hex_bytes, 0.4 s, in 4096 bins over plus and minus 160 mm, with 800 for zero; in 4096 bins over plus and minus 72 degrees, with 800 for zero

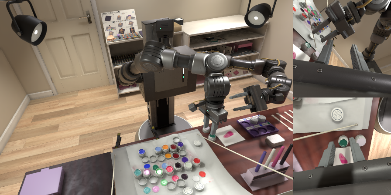R 221 552 541, 0 100 0, -40 0 92, 34. L 334 472 600, -97 0 -24, -17 -71 69, 41. Base. Camera 623, -5 57 82, 100 8 0

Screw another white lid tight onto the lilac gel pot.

C5A84C7CA815805823A9E800800800800800800A03800800800
